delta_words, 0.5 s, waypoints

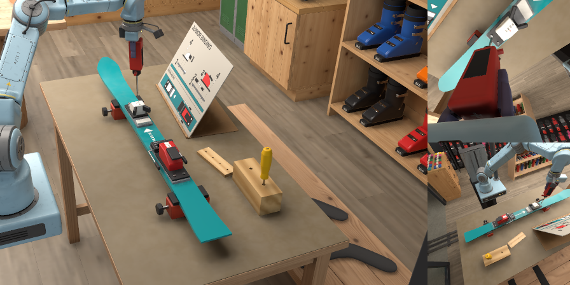R -230 781 1725, 1 100 -1, -9 -1 -100, 41. Base. Camera 1069, 3 55 84, 100 -5 0

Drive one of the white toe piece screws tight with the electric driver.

R right 1 down 8 tipaway 0 close 10 B500500500
